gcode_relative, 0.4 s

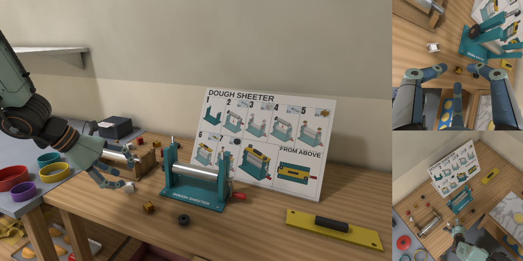R 405 -101 113, 45 -46 -77, -36 -88 31, 44, tips 0 -31 146, 25 15 146, -26 15 146. Base. Camera -35 -432 448, 89 25 -39, 26 -96 -2

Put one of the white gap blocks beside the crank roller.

G91 G1 X33.8 Y41.6 Z-37.2 A-7.4 B-5.0 C-13.2 S38.6
M100 (thumb) 0.0 2.2 0.0
M100 (index) -1.2 -1.8 -0.4
M100 (middle) 2.3 -0.7 0.1
